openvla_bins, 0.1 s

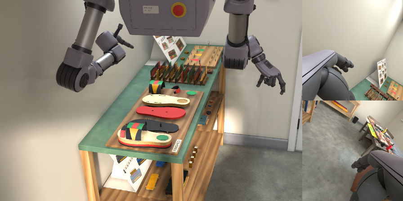R 547 -58 1804, 6 88 46, 76 26 -60, 96, tips 15 -12 123, 26 105 124, 5 106 125, -11 40 66, -27 38 60. L -130 -271 1822, 60 15 78, 68 43 -60, 96, tips 15 12 123, 26 -105 124, 5 -106 125, -16 -106 122, -40 -102 103. Base. Camera 1010, -6 -89 -46

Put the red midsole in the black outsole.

128 128 128 128 128 128 255 128 128 128 128 128 128 128 128 128 128 128 128 128 128 128 128 128 128 128 128 128 255 128 128 128 128 128 128 128 128 128 128 128 128 128 128 128 126 123 133
